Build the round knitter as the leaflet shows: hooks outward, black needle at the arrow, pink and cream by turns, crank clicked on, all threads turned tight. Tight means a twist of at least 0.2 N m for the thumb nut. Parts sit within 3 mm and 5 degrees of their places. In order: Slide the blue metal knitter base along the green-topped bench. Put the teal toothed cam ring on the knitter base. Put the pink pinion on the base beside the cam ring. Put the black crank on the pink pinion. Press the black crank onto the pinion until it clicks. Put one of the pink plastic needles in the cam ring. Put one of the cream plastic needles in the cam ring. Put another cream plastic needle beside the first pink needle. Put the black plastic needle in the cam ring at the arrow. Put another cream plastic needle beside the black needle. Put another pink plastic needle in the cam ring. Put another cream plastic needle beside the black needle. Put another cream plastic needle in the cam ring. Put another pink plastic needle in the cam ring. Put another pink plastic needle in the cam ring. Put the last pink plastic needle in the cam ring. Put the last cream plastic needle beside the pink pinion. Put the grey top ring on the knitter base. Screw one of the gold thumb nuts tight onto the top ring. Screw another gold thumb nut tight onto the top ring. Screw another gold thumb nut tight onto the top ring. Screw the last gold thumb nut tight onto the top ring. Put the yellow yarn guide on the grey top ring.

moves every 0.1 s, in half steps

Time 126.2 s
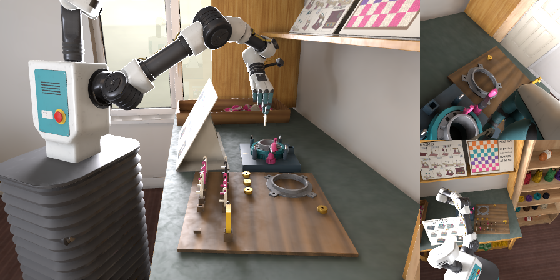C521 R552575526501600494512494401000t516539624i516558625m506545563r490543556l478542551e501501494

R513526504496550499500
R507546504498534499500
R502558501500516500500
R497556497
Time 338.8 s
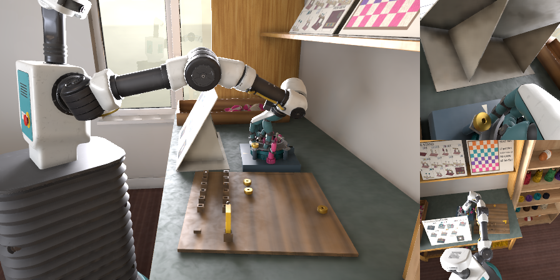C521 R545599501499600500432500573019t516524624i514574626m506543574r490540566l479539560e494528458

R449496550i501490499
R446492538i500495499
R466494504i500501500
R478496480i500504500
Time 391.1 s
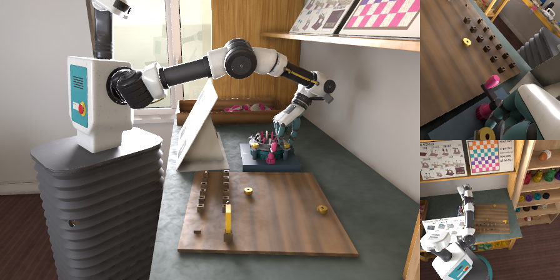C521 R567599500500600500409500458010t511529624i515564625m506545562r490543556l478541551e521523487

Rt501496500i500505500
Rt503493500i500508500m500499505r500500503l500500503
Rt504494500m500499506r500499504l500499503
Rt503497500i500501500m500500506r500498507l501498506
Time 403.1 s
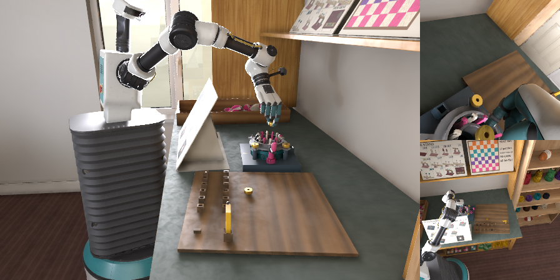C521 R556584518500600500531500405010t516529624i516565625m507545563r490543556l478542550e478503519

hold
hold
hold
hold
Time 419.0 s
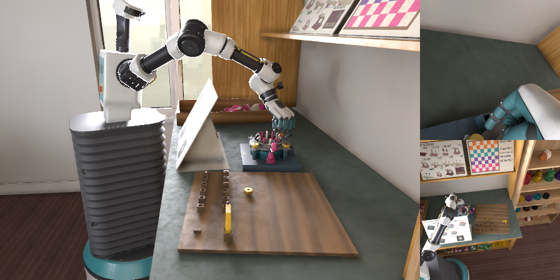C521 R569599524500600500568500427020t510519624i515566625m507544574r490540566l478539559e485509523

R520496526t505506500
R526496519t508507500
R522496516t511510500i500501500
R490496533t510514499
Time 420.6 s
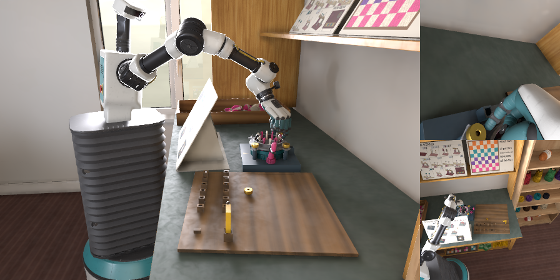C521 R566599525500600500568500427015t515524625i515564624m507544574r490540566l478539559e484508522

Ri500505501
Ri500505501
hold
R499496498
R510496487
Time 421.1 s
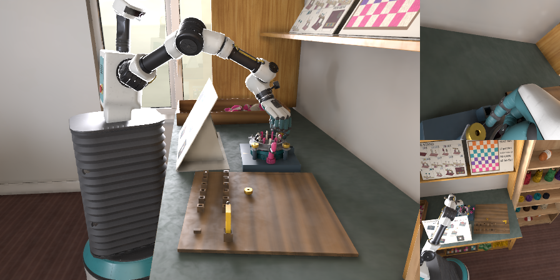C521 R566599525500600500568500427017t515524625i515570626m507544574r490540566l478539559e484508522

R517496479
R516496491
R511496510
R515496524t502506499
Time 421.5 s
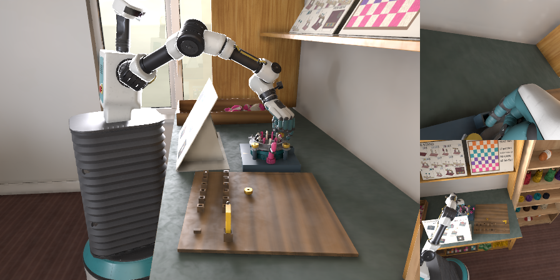C521 R569599523500600500568500427022t513519625i515570626m507544574r490540566l478539559e485509523

R520496526t504506499
R526496519t508507499
R524494516t510510499
R492494532t510514499
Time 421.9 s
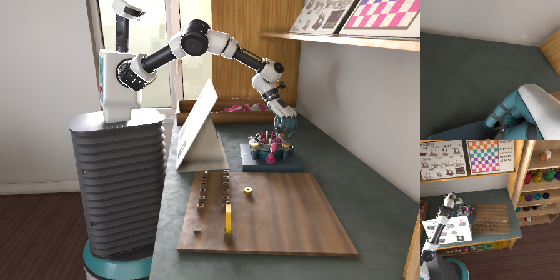C521 R573599527500600500568500427025t514516625i515570626m507544574r490540566l478539559e489509528

R454496550t506515498
R448494536t501505500
R467494505t497497501
R477498482t496495501
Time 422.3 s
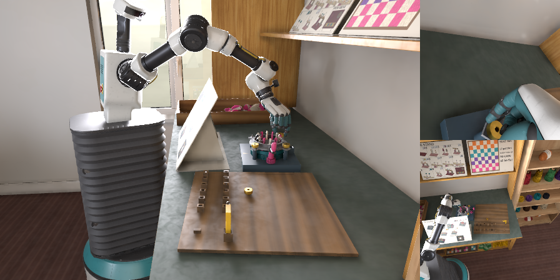C521 R567599533501600500568499427016t518528624i516575627m507544574r490540566l478539559e486506528

R472498475i499493498
R466496482i499491498
R470496487t499499500i499488498
R505496472i500488498
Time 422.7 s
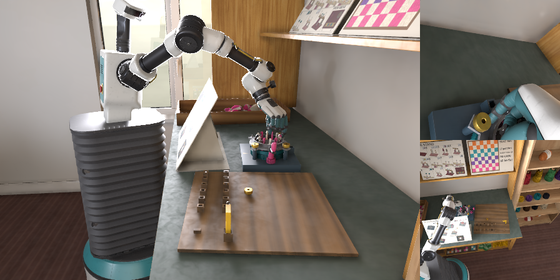C521 R562599529501600500568500427019t515524624i514573625m507544574r490540566l478539559e483506522

R543496453i501490499
R548498464
R526498495i500501501
R515496520i500505501
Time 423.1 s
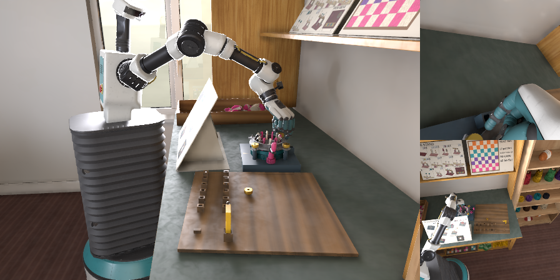C521 R569599523500600500568500427019t511519625i515564625m507544574r490540566l478539559e485509523

R519496524t505506500
R526496519t508506500i500504500
R522496516t511509499
R492496532t511513499
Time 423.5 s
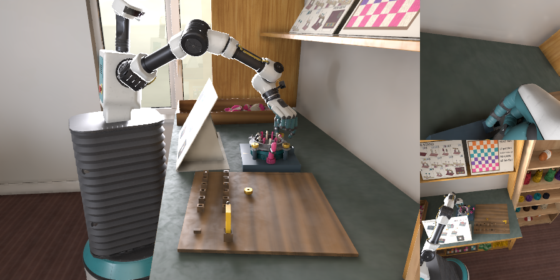C521 R572599527500600500568500427026t513515625i515570625m507544574r490540566l478539559e489509528

R456496550t508515498
R449494537t501505499
R467492505t497498500
R477496482t495496501
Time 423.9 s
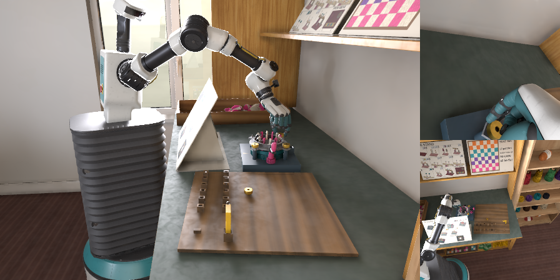C521 R567599533501600500568499427016t519528624i516575626m507544574r490540566l478539559e486506528

R472498475t497496501i499493499
R463496481i498491499
R470498487i498488499
R507496471i500488499
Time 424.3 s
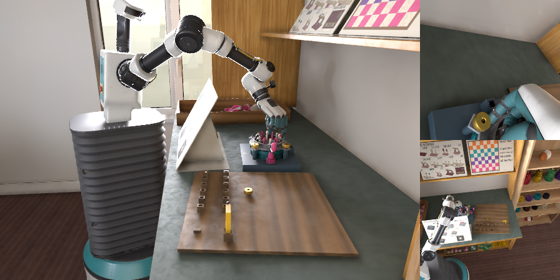C521 R562599529501600500568500427019t515524624i514572626m507544574r490540566l478539559e483506522

R545496452i501491499
R545498463
R524498496i500502500
R515496520i500505500
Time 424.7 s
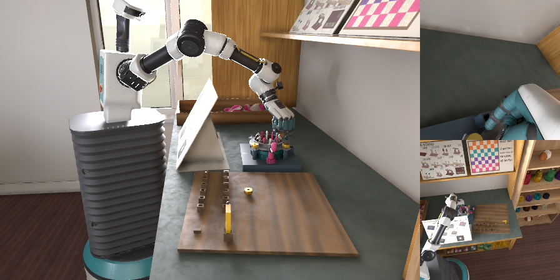C521 R569599523500600500568500427020t511519625i515565625m507544574r490540566l478539559e485509523

R520496526t504506500
R526496519t508506500
R527494517t513507500
R508494523t518510500
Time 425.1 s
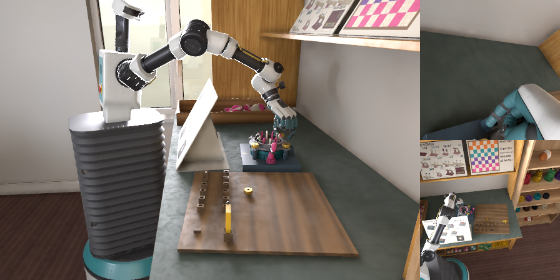C521 R571599526499600500568500427024t502517624i515569625m507544574r490540566l478539559e488510528

R488494532501500497500t522514500
R472494516499490498500t516517498
R467496495500476500500t501504499
R477494486500454500500t494497500
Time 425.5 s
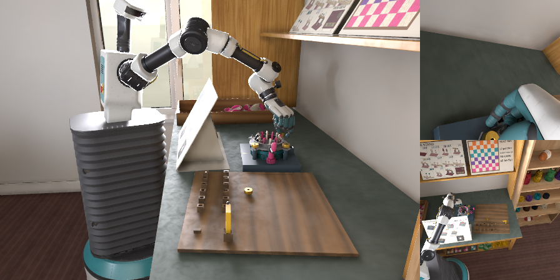C521 R569599529500600500573500432011t523530623i515569625m507544574r490540566l478539559e486508525

R488496492500438500500t492494501
R496496500500436500500t494495501
R497496503500448500500
R497496503499468498500t499499500
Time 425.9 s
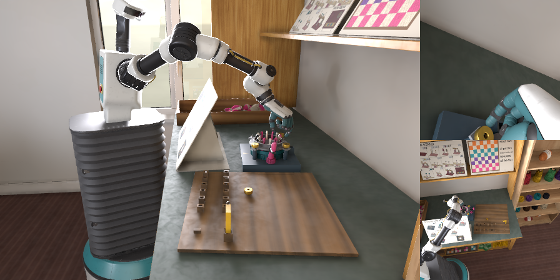C521 R568599528500600500594500465018t515523624i515569625m507544574r490540566l478539559e479513512

hold
hold
hold
hold
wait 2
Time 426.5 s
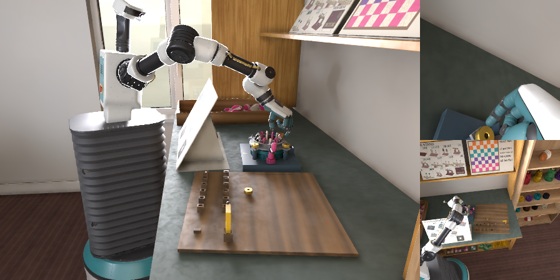C521 R568599528501600499595499470018t515523624i515569625m507544574r490540566l478539559e477514510

hold
R494496502t500512500i500490501
hold
Rt500503500i500496500
Rt501506498i501493497m499500499r500500499l501501499
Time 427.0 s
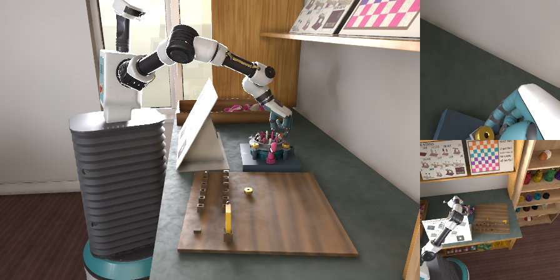C521 R568599528501600499595499470010t514529625i515566627m507544574r490540566l478539559e477514510

Rt502513495i503486494m500500497r500500497l501500497
Rt502517494i503482493
Ri503483494m500500497r500500497l501500497
Rt502518494i503482494m500500497r500500497l501501497
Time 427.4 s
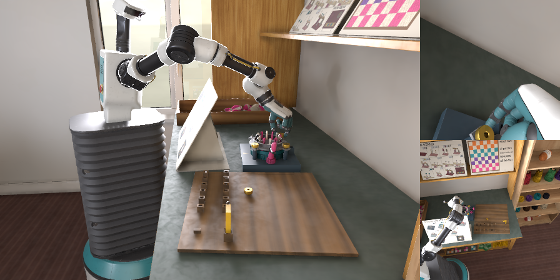C521 R568599528501600499595499470009t515530624i515565625m507544571r490540563l479539556e477514510

Rt502518495m500500497
Rm500500497r500500497l500500498
Rm500500497r500500497l500500498
R497494503500502500500
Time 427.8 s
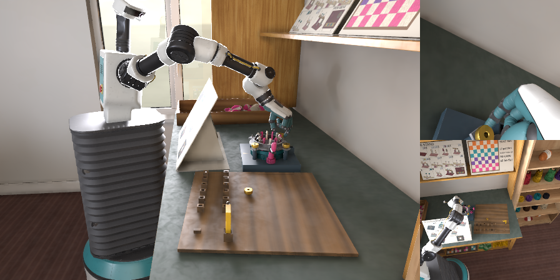C521 R568599528501600499595499470009t515530624i516565625m507544567r490540560l479540554e477514510

R497496503500514500500m500500497r500501498l500501498
R497496503503526501500
R497496503500534500500
R497494503500536500500m500501498r499501499l500501499
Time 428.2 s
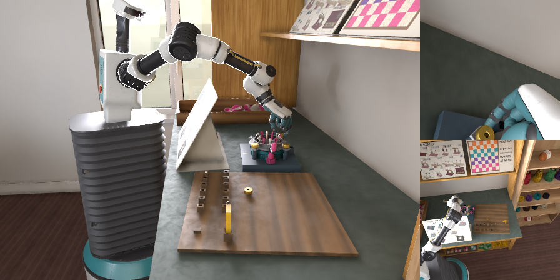C521 R568599528500600500590500457009t513530624i516565625m507544564r490541558l479541552e480511514

R496494502500538500500
R496496502500538500500t506518494r500501499
R496496502500530500500
R496496502500520500500t507518494r500501499
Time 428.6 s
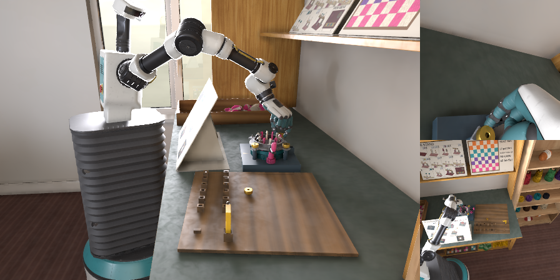C521 R568599528500600500578500437009t512531624i516565625m507545563r490542557l478541551e483508521

R496496500500514500500
R496496500500498500500
R496496502500494500500t508517495i501483495r500501499
hold
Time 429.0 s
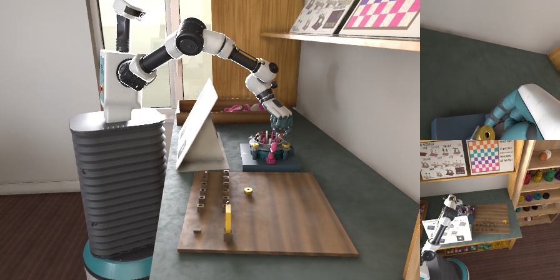C521 R568599528500600500576500435009t512531624i516565625m507545563r490542556l478541551e484508521

hold
hold
R498496501500508500500
R498494501498516501500t508528489i505472489m500500501r500500501l500500501
R498494501498520501500t509540480i508461480
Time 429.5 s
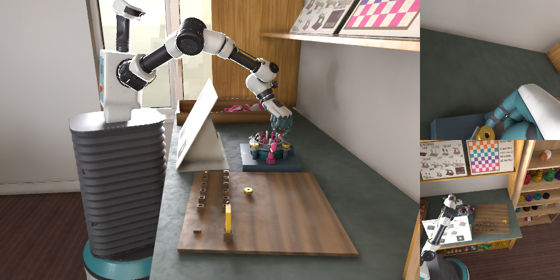C521 R568599528500600500574500433009t513530624i516564625m507545563r490543556l478541551e484508523

R498496501498520501500t510541479i508461479
R498494501499520498500t511542478i508460478r499500499
R496494502499518498500i508461478l500500499
R496496502500512500500m500500499
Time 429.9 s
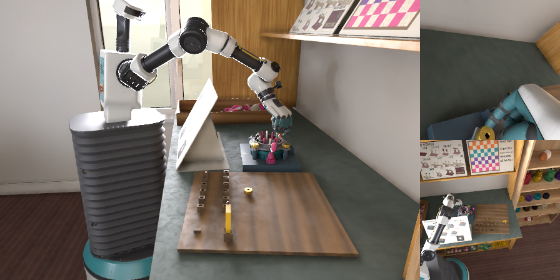C521 R568599528501600500565499424008t512531624i515564625m507545563r490543556l478541551e487507527

hold
hold
hold
R497494499500506500500
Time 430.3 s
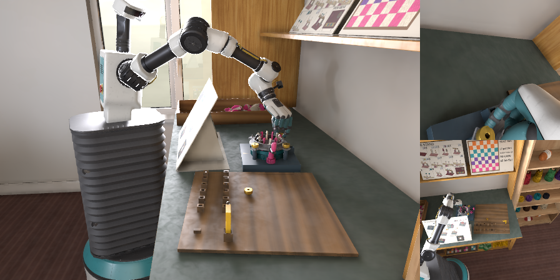C521 R568599528500600500563500423008t512531624i515564625m507545562r489543556l478541551e487507528

R497494499500512500500
R497496499500514500500t513542478
R496496502500514500500
hold
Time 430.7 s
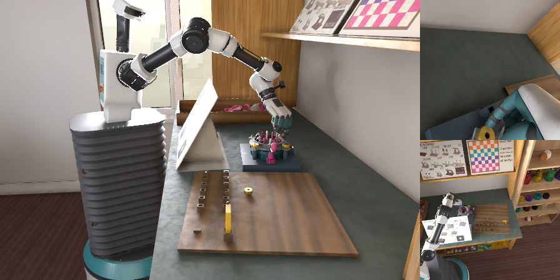C521 R568599528500600500557500418008t512531624i515564625m507545562r489543556l478541551e488507529

hold
hold
R496494500499508498500t514542477i509462479
R496494502499514498500
R498496501
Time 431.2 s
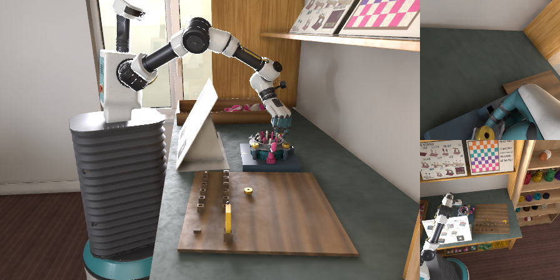C521 R568599528500600500554500416008t514531624i515564625m507545562r489543556l478541551e489507531

R498496501500506500500
hold
hold
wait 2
R498496501500508500500
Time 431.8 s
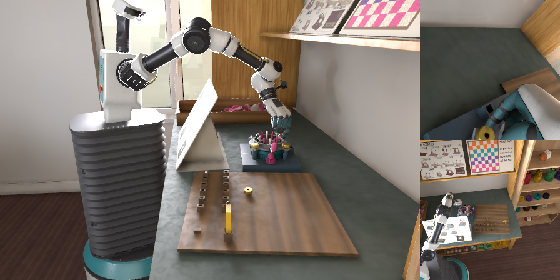C521 R568599528500600500551500414008t514531624i515564625m507545562r489543556l478541551e489508531

R498496501500512500500
hold
R498494501500506500500
hold
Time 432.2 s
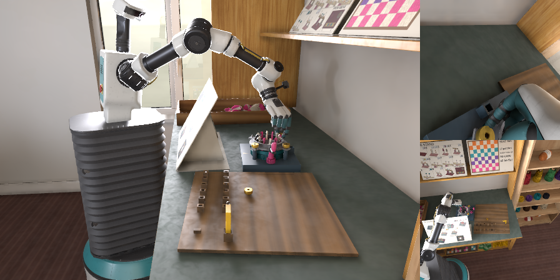C521 R568599528500600500547500412008t513531624i515564625m507545562r489543556l478541551e490508533

hold
Rt511534485i506470487
Rt504512497i502489497
Rt500499500i500501500
Rt500497500i500503500
